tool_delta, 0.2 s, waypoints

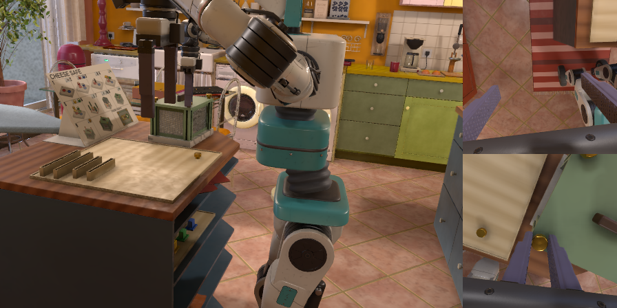R -140 324 1538, -1 100 0, 4 0 100, 24. L -135 185 847, 0 100 0, 16 0 99, 128. Base. Camera 1356, 2 32 95, 100 -5 0

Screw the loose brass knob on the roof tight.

R499500500500500552496 L499500500 B500500500
